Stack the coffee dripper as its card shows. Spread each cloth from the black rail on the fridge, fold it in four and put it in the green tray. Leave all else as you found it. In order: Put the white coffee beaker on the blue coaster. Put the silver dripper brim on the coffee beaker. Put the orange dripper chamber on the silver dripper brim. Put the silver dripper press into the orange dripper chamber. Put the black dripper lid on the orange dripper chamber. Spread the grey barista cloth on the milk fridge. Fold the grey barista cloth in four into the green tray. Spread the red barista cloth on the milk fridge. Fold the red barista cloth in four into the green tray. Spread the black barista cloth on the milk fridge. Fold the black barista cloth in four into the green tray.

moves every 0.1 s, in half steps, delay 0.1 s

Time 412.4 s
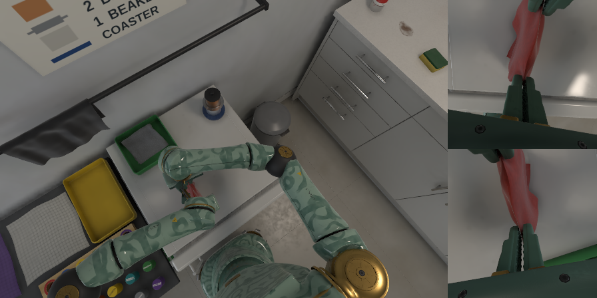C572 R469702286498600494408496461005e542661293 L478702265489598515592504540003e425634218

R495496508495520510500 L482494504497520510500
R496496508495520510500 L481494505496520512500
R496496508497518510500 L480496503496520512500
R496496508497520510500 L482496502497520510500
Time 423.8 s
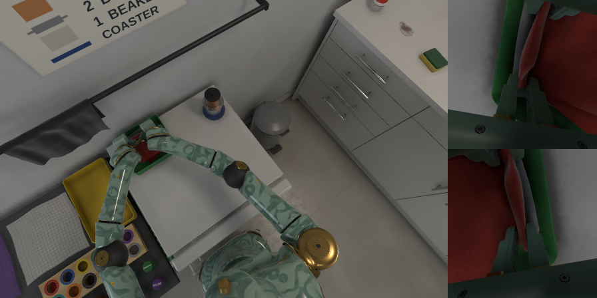C572 R422727345456576548457435563013e512692289 L403727333470576558543564437013e421683229

R496498508 L494496506
R493498509 L495498508
R495496508 L495496508500500500500
R499486503 L497486503
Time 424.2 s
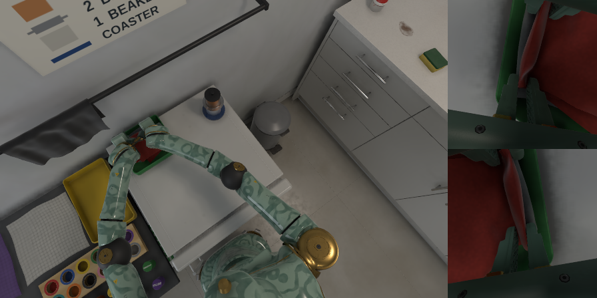C572 R420727347456576548457435563013e508689287 L402727334471576558544564437013e424683231

R502476499500500500503 L499474498500500500503
R509462495501500502500 L502462489503500501500
R517452488503500503508 L507454478505500502508e454476474
R527446475508500504500 L512448464506500504500
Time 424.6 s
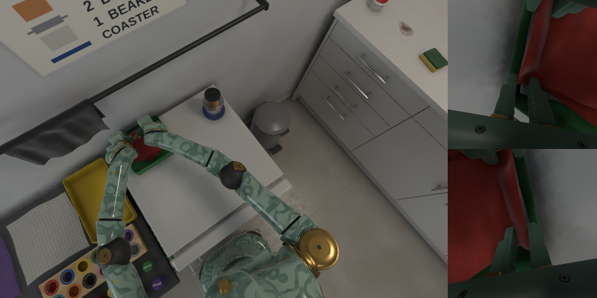C572 R421721347455575548457435563024e512690290 L402721333470575559543565438024e419679228

R535444462511500507508 L516444450509500507508
R537444450512500510500 L515444435513502508500
R537448444513498512504e555528527 L513448425515502507504
R534452441513498512500 L509454418515504505500
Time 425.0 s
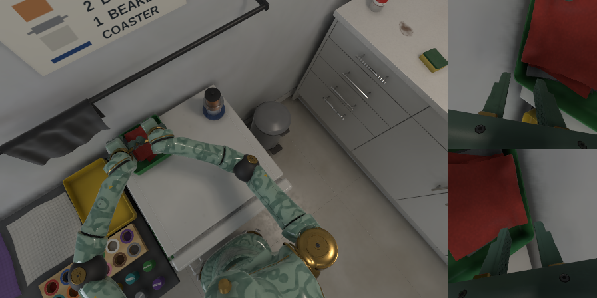C572 R429709337451568554461427557036e525697297 L405709321467568565539573444036e403674214

R531458440513496512504 L505458421515504505505
R523466447510496511500 L499466432515504505500
R515474458508498510500 L497474446513504506500
R506486476506498504500 L497486469
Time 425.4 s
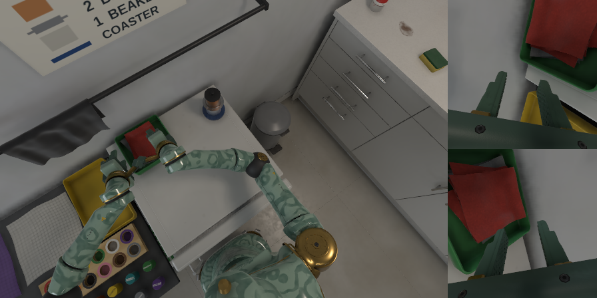C572 R435701325443558558467419549040e531702299 L406700305466558574534581452041e394673198

L498496490
R502500499
hold
L502500499500500500504
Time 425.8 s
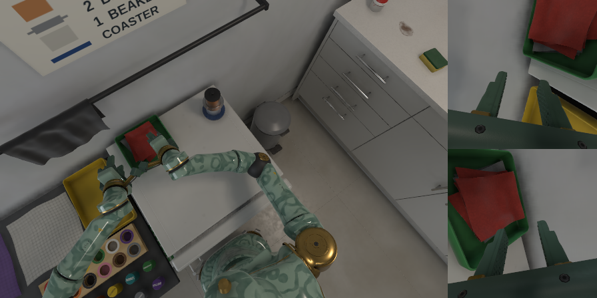C572 R436700324442557559468418547040e532702299 L406699303465557575533582453041e393673197

R504498501498500501500 L506502504497500497500
R510498503498498501500 L508508510492500495514
R518498504498496501500 L514512516489500493500
R523498504496496501500 L518516521484498491513
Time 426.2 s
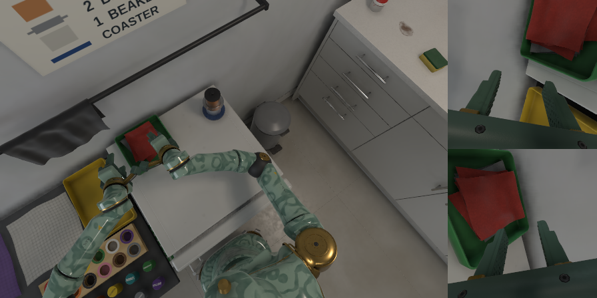C572 R437700324441557558467418548040e534702300 L407701305467561572535579449055e395673201

R525496506494496502500 L520518527481498488500
R526496508494496502500 L524520530480500486512
R528498507496494501500 L524520530478500487500
R528498507496494501500 L523520528478500487512
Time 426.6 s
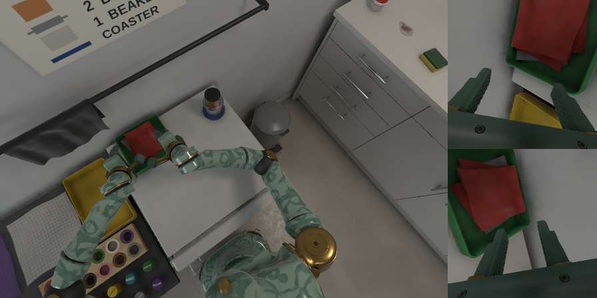C572 R443699325439558554467420549040e540703302 L411706311473574562543567439080e402671211

R528496507494494502500 L524522530480498486500
R528496507494496500500 L522524532481498488508
R528496507494496500500 L517532541479500490500
R528498507494494502500 L512540545481500490504
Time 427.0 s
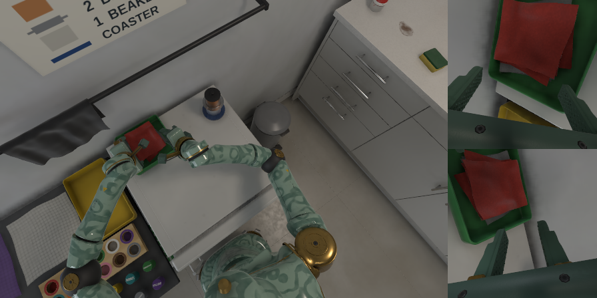C572 R449699327437560549465421551040e547703304 L416711318481585549549551429100e413672224

R525498506496494501500 L509544537487498492500
R523496504496496501500 L506542523490498495500
R518496502496496501500 L504538511
R514498503 L501532504
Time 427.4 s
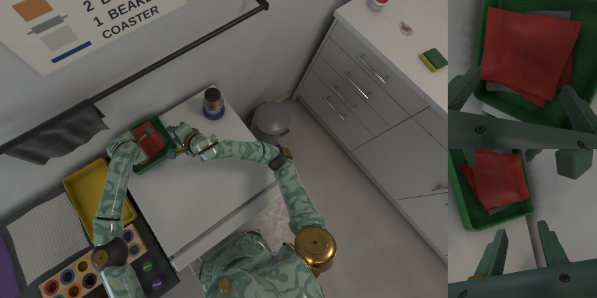C572 R454698329434561544464423552040e553703305 L418721326486591539552540425104e426676232

R510498503498498501500 L500526500
R506498500 L500516500
L499506498
hold
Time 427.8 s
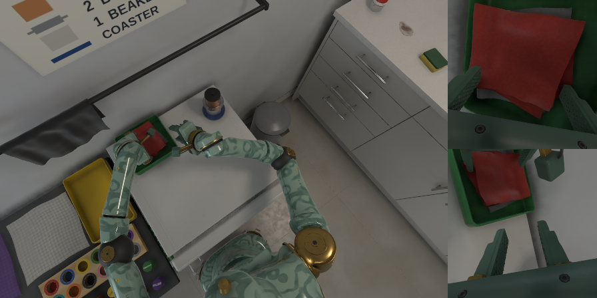C572 R456698329433561542464423553040e555703305 L418726326486591539552541425104e426678232

R502500499
hold
R502498499
hold
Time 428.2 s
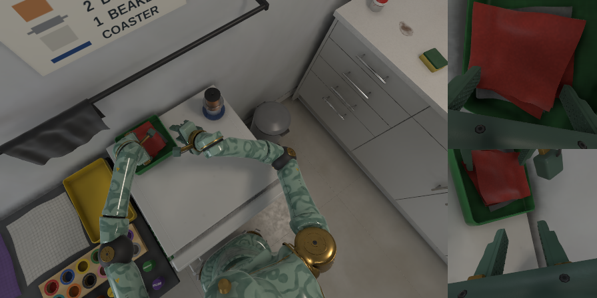C572 R456698329433561542464423553040e555703305 L418726326485591539552541425104e426678232

L500500500
L502502499
L502504499
L499504498
L499504498
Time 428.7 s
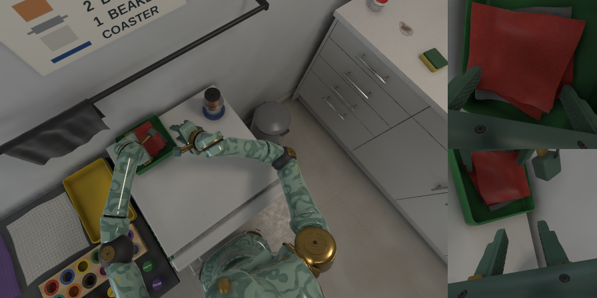C572 R456698329433561543464423553040e555703305 L418727326486591539552541425103e426679232

L499504498
L499506498500502500500
hold
hold
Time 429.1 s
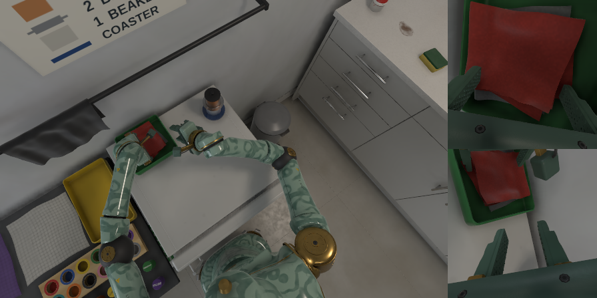C572 R456698329433561543464423553040e555703305 L418727326486591539552540425103e426679232

L500502500
L499500498
L495500498
L492500496
L492502496
